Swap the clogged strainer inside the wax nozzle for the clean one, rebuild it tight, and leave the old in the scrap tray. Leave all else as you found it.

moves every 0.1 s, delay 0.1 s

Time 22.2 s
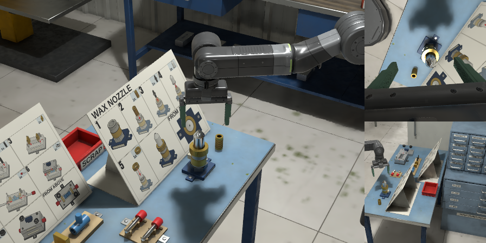C536 R515721561500600500400500494110e605646545

R501499500
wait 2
R502498500
hold
R502498500
hold
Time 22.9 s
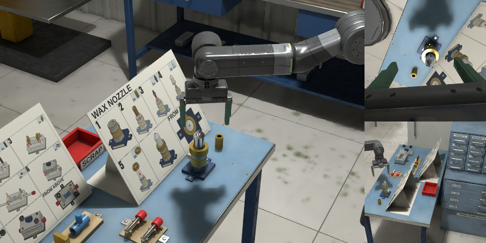C536 R515721561500600500400500493110e605646545

hold
R500510504500503500500
R497522508500506500466
R493531514500507500500
R492535517500508500500
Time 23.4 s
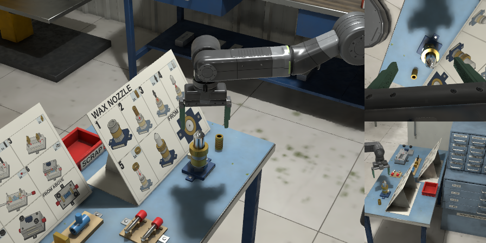C536 R514726562500600500400500498110e603648545

R495537513500508500500
R498535507500508500500
R500532503500507501500
R501528501500505501500
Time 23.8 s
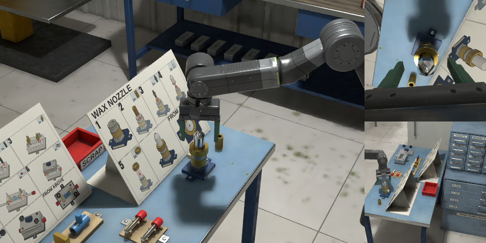C536 R511740567501600500400501508084e597653548

R501517500500503501500
R501507500
R501501500500500500500
hold
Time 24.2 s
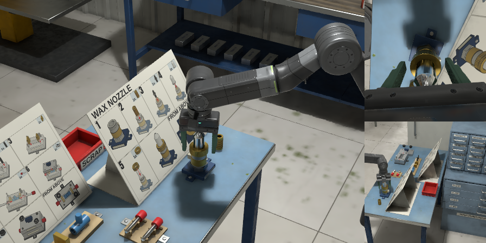C536 R511750568500600500401500515076e594656548

hold
R501498500500500500460
R501498500500500500460
R502499500500500500460
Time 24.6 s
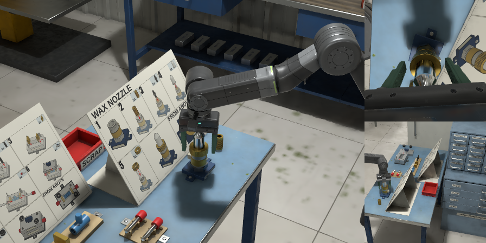C536 R511750568500600500401500515076e594656548

hold
R501499500500500500460
R502499500500500500460
R502499500500500500490
R502499500500500500490
R502499500500500500490
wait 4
R502499500500477500500
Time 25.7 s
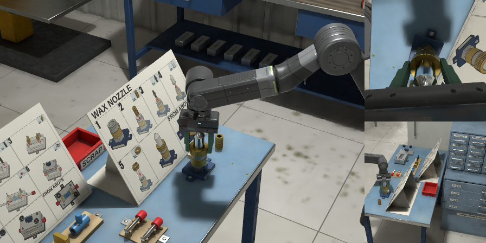C536 R511751568500600500401500515056e594656548

R502499500500453500500
R502499500500444500500
R502499500500444500500
R502499500500445500500
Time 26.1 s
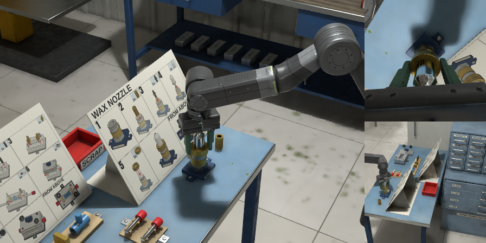C536 R511751568500600500408500461056e594656548

R502499500500445500500
R502499500500445500500
R502499500500445500500
R502499500500445500500
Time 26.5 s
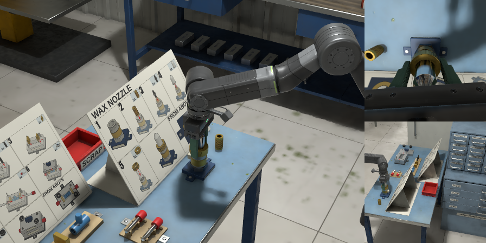C536 R511750568500600500458500409056e594656548

R502499500500444500500
R502499500500444500500
R502499500500445500500
R502499500500445500500
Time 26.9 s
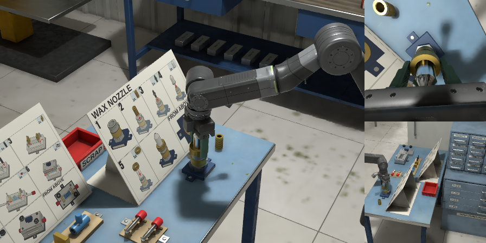C536 R511750568500600500549500413056e594656548

R502499500500445500500
R502499500500445500500
R502499500500445500500
R502499500500445500500
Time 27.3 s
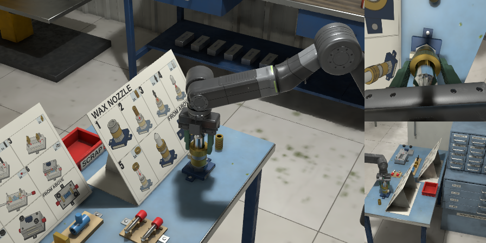C536 R511750568500600500597500477056e594656548

R502499500500445500500
R502499500500445500500
R502499500500445500500
R502499500500445500500
